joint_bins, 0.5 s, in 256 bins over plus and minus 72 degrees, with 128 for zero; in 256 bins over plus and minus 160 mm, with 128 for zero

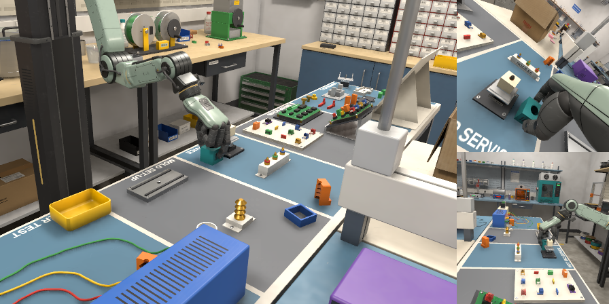R joints 27 18 92 7 -73 -12, 645 -237 914, 0 0 -100, 97 -26 0, 23, tips 20 28 148, 20 86 150, 8 54 76, -13 51 67. Torso joints 728. Camera 1037 -1266 1412, -29 86 -41, 94 34 6

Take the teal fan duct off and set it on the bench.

128 128 128 128 128 128 55 123 88 144 121 167 144 128 128 128 128 128 128 128
